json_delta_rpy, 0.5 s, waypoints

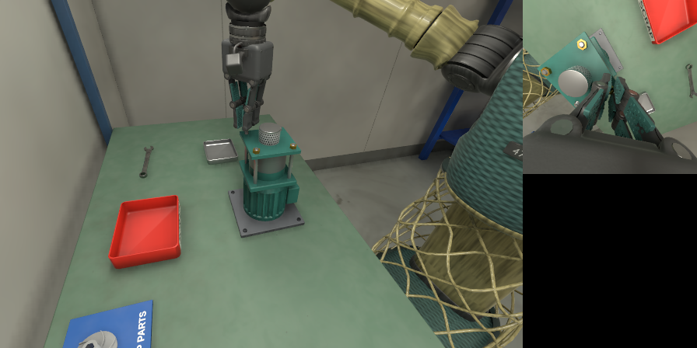R 675 -302 1000, 0 -1 -100, 54 -84 0, 8. Camera 869 151 1234, -37 -70 -61, -90 43 5

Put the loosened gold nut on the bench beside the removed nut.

{"arm": {"position": {"x": -58.6, "y": -47.8, "z": 15.2}, "rotation": {"roll": 0.1, "pitch": 0.0, "yaw": -51.7}, "grip": 0.00}}
